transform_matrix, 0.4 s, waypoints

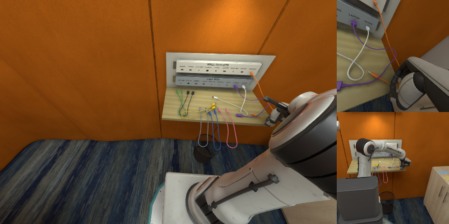R 461 -401 881, 5 0 -100, 72 -69 3, 0, tips 25 57 155, 27 76 157, 10 64 89, -15 61 79, -31 59 72. Base. Camera 19 160 1419, 67 5 -74, 7 -100 0
matrix: 0.688 0.725 0.047 0.461 0.725 -0.689 0.004 -0.401 0.035 0.031 -0.999 0.881; gripper: 0.000; thumb: 0.025 0.057 0.155; index: 0.027 0.076 0.157; middle: 0.010 0.064 0.089; ring: -0.015 0.061 0.079; little: -0.031 0.059 0.072
base: 0.000 0.000 0.000

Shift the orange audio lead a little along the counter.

matrix: 0.635 0.771 -0.053 0.459 0.762 -0.636 -0.121 -0.402 -0.126 0.036 -0.991 0.902; thumb: 0.025 0.066 0.150; index: 0.028 0.067 0.152; ring: -0.015 0.062 0.079
